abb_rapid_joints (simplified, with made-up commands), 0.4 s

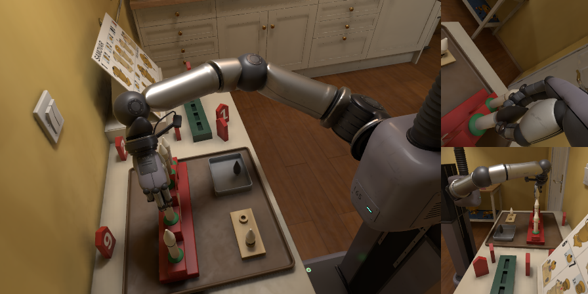R joints 114 34 69 65 -35 -80 -72, 548 -90 179, 0 0 -100, -11 99 0, 19, tips 13 23 104, 20 55 106, 5 54 105, -8 36 47. Torso joints 688. Base. Camera 471 297 666, -10 -72 -68, -98 20 -6
MoveAbsJ [114.0,34.2,69.5,64.7,-34.8,-80.0,-71.5], v10, fine, tool0;
g_MoveTo 19.1;
Set_thumb [12.8,22.7,104.5];
Set_index [20.4,54.5,105.8];
Set_middle [5.3,54.3,105.2];
Set_ring [-8.3,35.8,46.8];
Set_torso [688.1];
Set_base [0.0,0.0,0.0];

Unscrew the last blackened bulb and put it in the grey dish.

MoveAbsJ [130.3,42.6,53.9,90.6,-49.4,-49.3,-21.0], v300, fine, tool0;
g_MoveTo 31.0;
Set_thumb [12.8,18.7,104.5];
Set_index [19.6,62.8,104.8];
Set_middle [5.3,61.2,105.2];
Set_ring [-8.3,34.8,50.8];
Set_torso [688.9];
Set_base [-0.1,0.2,0.0];
